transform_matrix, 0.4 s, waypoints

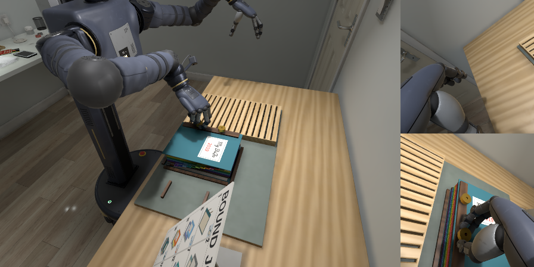R 444 -140 97, 1 1 -100, 93 -36 0, 15, tips 14 31 124, 24 62 125, 5 61 125, -10 43 56, -22 42 50. L 513 325 250, 0 0 -100, -100 0 0, 96, tips 15 12 123, 21 -106 124, 4 -106 125, -12 -107 122, -28 -104 102. Base. Camera 634 -723 578, -23 72 -65, 96 29 -2
right matrix: 0.360 0.933 0.005 0.444 0.933 -0.360 0.012 -0.140 0.013 0.001 -1.000 0.097; gripper: 0.015; thumb: 0.014 0.031 0.124; index: 0.024 0.062 0.125; middle: 0.005 0.061 0.125; ring: -0.010 0.043 0.056; little: -0.022 0.042 0.050
left matrix: 0.001 -1.000 0.000 0.513 -1.000 -0.001 0.001 0.325 -0.001 0.000 -1.000 0.250; gripper: 0.096; thumb: 0.015 0.012 0.123; index: 0.021 -0.106 0.124; middle: 0.004 -0.106 0.125; ring: -0.012 -0.107 0.122; little: -0.028 -0.104 0.102
base: 0.000 0.000 0.000

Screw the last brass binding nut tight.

right matrix: 0.925 0.381 0.006 0.445 0.381 -0.925 0.000 -0.139 0.006 0.003 -1.000 0.096; gripper: 0.000; thumb: 0.019 0.056 0.114; index: 0.022 0.051 0.121; middle: 0.005 0.050 0.120; little: -0.021 0.042 0.050
left matrix: 0.000 -1.000 0.000 0.514 -1.000 0.000 0.000 0.325 0.000 0.000 -1.000 0.249
